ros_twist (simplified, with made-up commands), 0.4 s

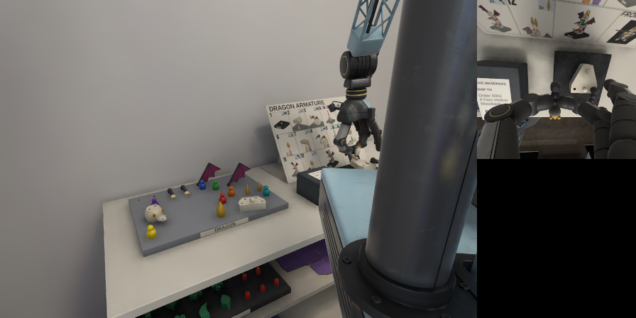R 656 65 125, 5 -6 -100, 62 -78 8, 6, tips 0 -18 159, 30 95 176, 0 12 161, -30 95 176. Camera -233 291 409, 93 17 -34, 17 -98 -4

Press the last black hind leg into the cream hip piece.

twist: {linear: {x: 0.037, y: -0.113, z: -0.067}, angular: {x: 0.00, y: 0.00, z: 0.00}}
gripper: {position: 0.000}
thumb: {thumb_x: 0.000, thumb_y: 0.000, thumb_z: 0.000}
index: {index_x: 0.000, index_y: 0.000, index_z: 0.000}
middle: {middle_x: 0.000, middle_y: 0.000, middle_z: 0.000}
ring: {ring_x: 0.000, ring_y: 0.000, ring_z: 0.000}
